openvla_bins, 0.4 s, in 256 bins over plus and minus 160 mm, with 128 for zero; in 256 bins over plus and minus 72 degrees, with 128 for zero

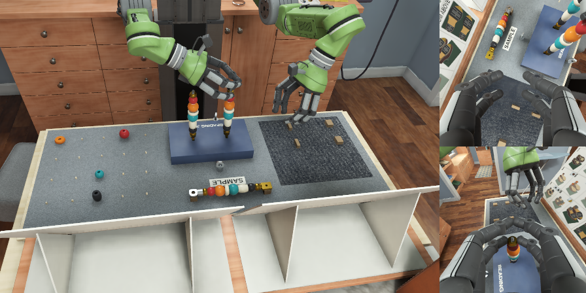R 35 -158 909, 85 38 36, -2 71 -70, 0, tips 18 -6 146, 18 7 146, -18 14 147, -18 -16 147. L 175 -85 911, -43 77 48, -49 -64 59, 31, tips 18 23 147, 18 -23 147, -18 -24 146, -18 24 147. Base. Camera 757, 6 -70 -71

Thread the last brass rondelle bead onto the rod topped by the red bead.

128 128 128 128 128 128 28 128 117 129 128 139 130 128 136 129 128 121 129 128 128 128 128 128 128 63 128 128 128 128 128 128 128 128 128 128 128 128 128 128 128
